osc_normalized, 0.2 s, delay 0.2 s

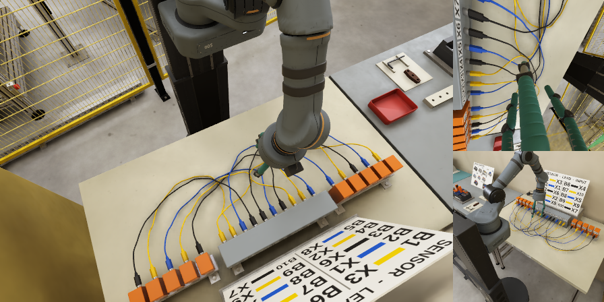R 495 -10 1012, -24 1 -97, -51 -85 12, 82. Base. Camera 730 -228 1683, -42 17 -89, 44 90 -4

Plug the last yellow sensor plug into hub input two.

[-0.188, -0.182, 0.068, 0.005, 0.001, 0.013, -0.40, 0.000, 0.000, 0.000]
